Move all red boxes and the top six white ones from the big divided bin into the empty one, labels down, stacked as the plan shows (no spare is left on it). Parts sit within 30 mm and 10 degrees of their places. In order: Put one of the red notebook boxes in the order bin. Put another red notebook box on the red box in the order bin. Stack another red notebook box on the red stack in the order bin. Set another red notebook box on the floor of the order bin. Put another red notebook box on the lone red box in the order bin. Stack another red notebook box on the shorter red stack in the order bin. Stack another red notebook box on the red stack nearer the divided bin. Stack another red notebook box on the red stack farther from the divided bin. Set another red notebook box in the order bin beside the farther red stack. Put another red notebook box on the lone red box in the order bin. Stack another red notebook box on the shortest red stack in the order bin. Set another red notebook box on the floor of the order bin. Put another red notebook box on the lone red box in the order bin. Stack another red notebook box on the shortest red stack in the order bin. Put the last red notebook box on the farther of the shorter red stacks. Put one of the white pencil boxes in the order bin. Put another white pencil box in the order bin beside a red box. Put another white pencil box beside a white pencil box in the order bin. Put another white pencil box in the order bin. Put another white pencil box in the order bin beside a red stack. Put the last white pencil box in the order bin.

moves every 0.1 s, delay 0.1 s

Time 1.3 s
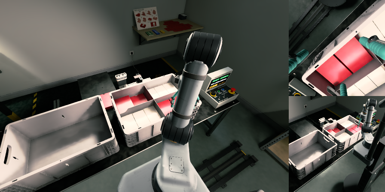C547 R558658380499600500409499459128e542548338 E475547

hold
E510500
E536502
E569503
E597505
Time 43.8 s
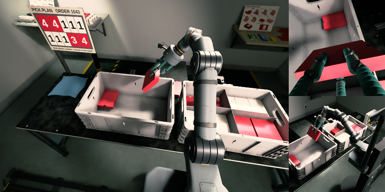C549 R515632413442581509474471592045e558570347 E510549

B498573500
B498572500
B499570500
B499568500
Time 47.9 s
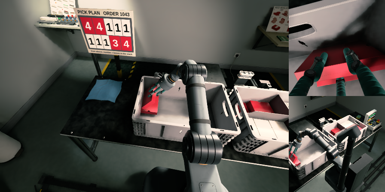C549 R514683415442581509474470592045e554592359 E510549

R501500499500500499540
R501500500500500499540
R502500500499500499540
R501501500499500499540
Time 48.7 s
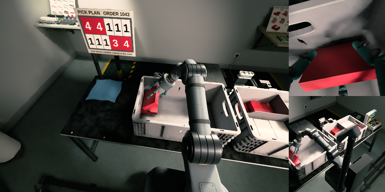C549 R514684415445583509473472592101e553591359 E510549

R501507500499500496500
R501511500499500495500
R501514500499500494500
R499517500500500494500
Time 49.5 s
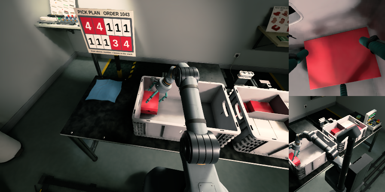C549 R514696415455589507470477593128e547597361 E510549

R501505500
R504501499
R507499499500500500500
R510499499
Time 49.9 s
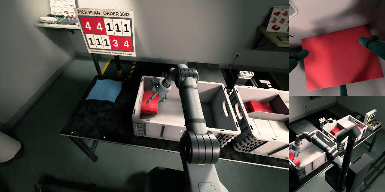C549 R515698415455589507470477593128e547599361 E510549

R512498499
R513494498
R512488498
R509478497500500499500
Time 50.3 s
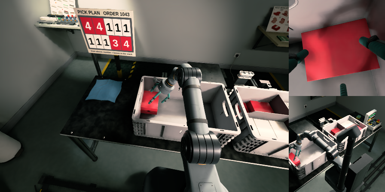C549 R520696414455589507470477593128e550597361 E510549

R507469495499500498500
R506460495499500497500
R507453494499500496500
R507450493499500496500
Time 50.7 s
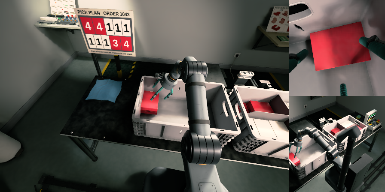C549 R523682412458590507469478593128e552587357 E510549

R507449493499499496500
R507450493498499496500
R506451490498500496500
R502458479
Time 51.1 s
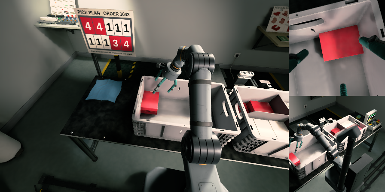C549 R526660409463593506468481593128e551573350 E510549

R497468467499500499500
R492481457
R489492452499500500500
R487497449
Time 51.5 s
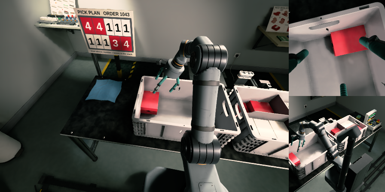C549 R524648395465593507469481593128e549559337 E510549

R487498449499500501500
R488498451499501501500
R489498455
R490499464498500501500
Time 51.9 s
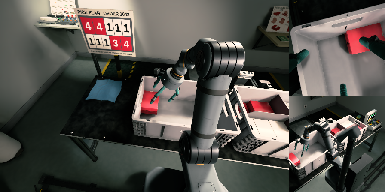C549 R519647373464593508470480593128e546548320 E510549

R492500474
R496500486
hold
hold
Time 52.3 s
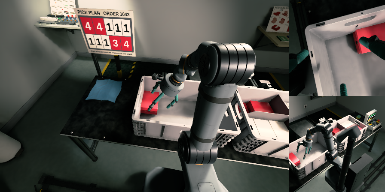C549 R517647364463593507471481594128e544545311 E510549

hold
R498514504502500500460
R495529508505499499460
R492540512506499498460
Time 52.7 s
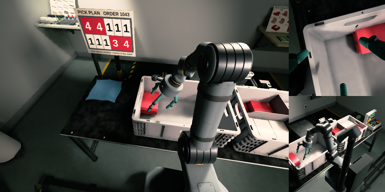C549 R516651366463593509470479593124e544545313 E510549

R492544514507500498460
R494539511507500498460
R497531508506500497460
R498525507505500498460
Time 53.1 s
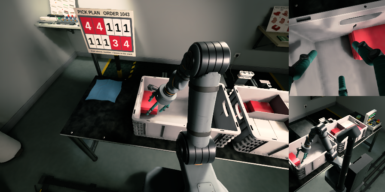C549 R513668370465592516469472591090e541551325 E510549

R497522506504500498460
R498521506503500498460
R497522506503499499460
R496524506504499499460
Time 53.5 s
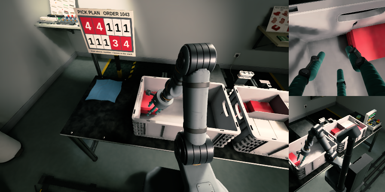C549 R511678374467592521468468589054e538556333 E510549

R496526507505500499466
R495530508505500498500
R495533510505500498500
R497532510
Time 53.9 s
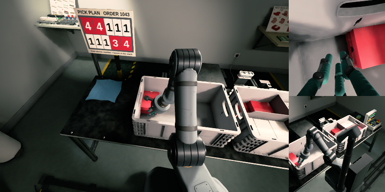C549 R509690377469591527466463587018e534565342 E510549

R500528509502500499500
R501525509e499524516
R501524509e501523518
R501523509e501522515
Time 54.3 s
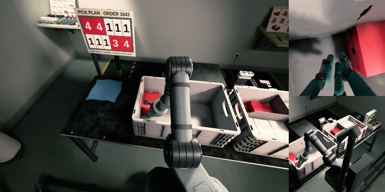C549 R509703381470591529466461586016e532577350 E510549

R502519509e501519509
R501511510
R501504511
R502501511
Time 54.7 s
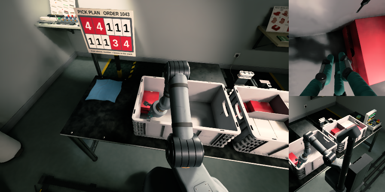C549 R510709385470591529466461586016e533584354 E510549

R503500511
R502500507
hold
hold
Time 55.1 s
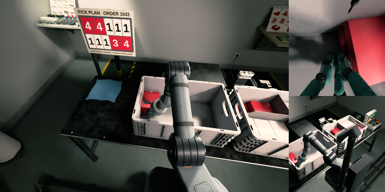C549 R511710389470591529466461586015e533585355 E510549

hold
R498494487500500500540
R495485474500500500540
R494470471500500500540
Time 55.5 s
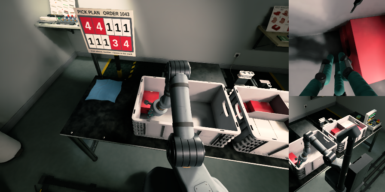C549 R510708385470591529466461586020e533584354 E510549

R496458475500500500540
R500452480498500501540
R503452483495500501534
R505459488494500502500
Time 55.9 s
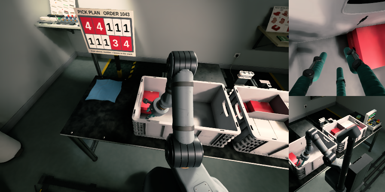C549 R509690375469591528467462586053e532568344 E510549

R507468492495500502500
R506474495495500502500
R505477496496500501500
R504478496496501501500
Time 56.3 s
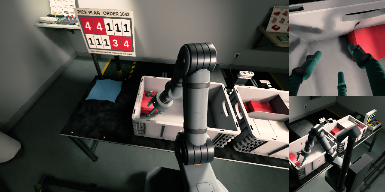C549 R511676371467592522468467589074e537555332 E510549

R504478496496501502500
R505475496496500502500
R505471494495500502500
R506463492494500502500
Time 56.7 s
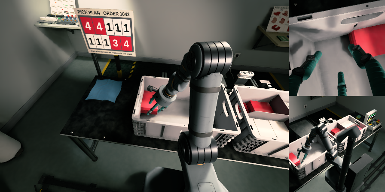C549 R513665369465592517469472591074e541550323 E510549

R508459490493500502500
R508463492493501502500
R506473494494501501500
R502486497
